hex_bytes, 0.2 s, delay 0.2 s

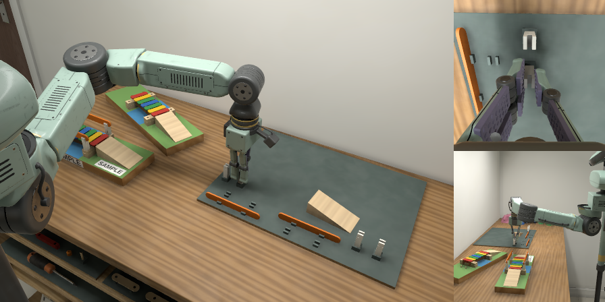R 52 641 775, 0 100 0, 51 0 86, 11. Base. Camera 693, 1 60 80, 100 -2 0

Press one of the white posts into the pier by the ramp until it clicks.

818805734800800800FFF800800800
